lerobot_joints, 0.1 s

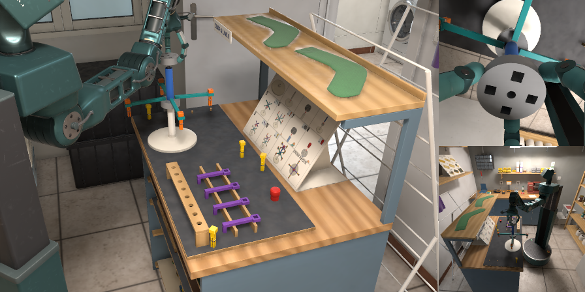R joints -5 84 58 20 -105 161, 669 82 332, 0 0 -100, -82 -57 0, 62, tips 0 -39 152, 34 19 152, -35 20 152. Torso joints 606. Base. Camera -533 -722 834, 77 39 -51, 46 -89 1
{"j1.pos": -4.5, "j2.pos": 83.9, "j3.pos": 57.8, "j4.pos": 19.6, "j5.pos": -105.1, "j6.pos": 161.0, "grip.pos": 42, "thumb_x.pos": 0.0, "thumb_y.pos": -39.1, "thumb_z.pos": 152.0, "index_x.pos": 33.5, "index_y.pos": 19.4, "index_z.pos": 152.1, "middle_x.pos": -34.7, "middle_y.pos": 20.0, "middle_z.pos": 152.3, "t1.pos": 606.5, "forward.pos": 0.0, "left.pos": 0.0, "turn_left.pos": 0.0}

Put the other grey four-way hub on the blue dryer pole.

{"j1.pos": -4.5, "j2.pos": 83.7, "j3.pos": 58.2, "j4.pos": 19.7, "j5.pos": -105.2, "j6.pos": 161.1, "grip.pos": 32, "thumb_x.pos": 0.0, "thumb_y.pos": -28.4, "thumb_z.pos": 149.4, "index_x.pos": 19.5, "index_y.pos": 11.9, "index_z.pos": 148.5, "middle_x.pos": -20.1, "middle_y.pos": 12.2, "middle_z.pos": 148.5, "t1.pos": 606.5, "forward.pos": 0.0, "left.pos": 0.0, "turn_left.pos": 0.0}
